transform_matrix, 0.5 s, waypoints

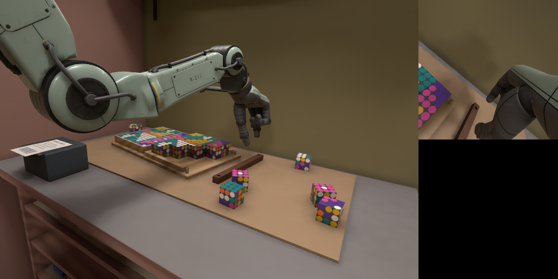R 675 -324 96, 7 -19 -98, 92 -36 14, 30, tips 19 22 149, 20 89 150, 8 52 89, -13 49 80. Base. Camera -70 -377 296, 93 23 -28, 25 -97 4
matrix: 0.374 0.925 0.071 0.675 0.915 -0.356 -0.188 -0.324 -0.149 0.135 -0.980 0.096; gripper: 0.030; thumb: 0.019 0.022 0.149; index: 0.020 0.089 0.150; middle: 0.008 0.052 0.089; ring: -0.013 0.049 0.080
base: 0.000 0.000 0.000

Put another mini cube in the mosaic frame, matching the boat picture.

matrix: 0.249 0.967 -0.059 0.696 0.915 -0.255 -0.311 -0.470 -0.316 0.024 -0.949 0.082; gripper: 0.029; thumb: 0.019 0.023 0.149; ring: -0.013 0.049 0.079
